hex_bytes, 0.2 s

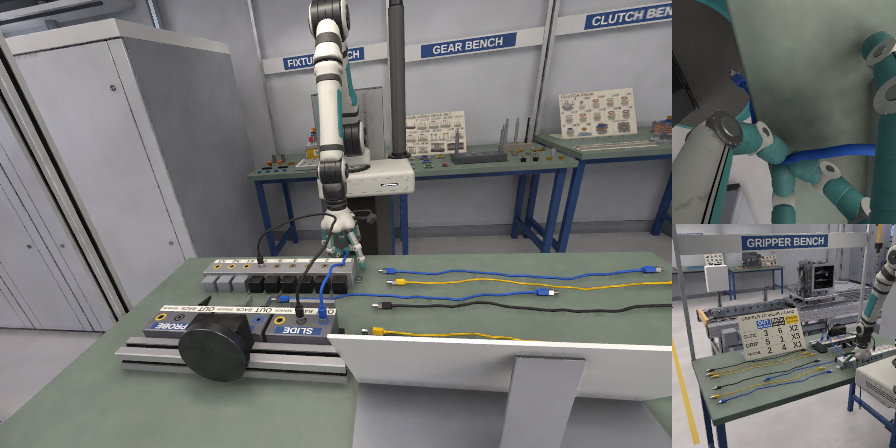R -30 456 799, 0 100 -2, -95 0 -30, 3, tips 0 -10 135, 89 -29 145, 6 7 134, -6 7 135, -89 -29 145. Base. Camera 473, -4 41 91, 99 11 0

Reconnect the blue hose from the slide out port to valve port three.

82E7C676F8017AC84BFFF800800800800800800800800800800800800800800800800800800
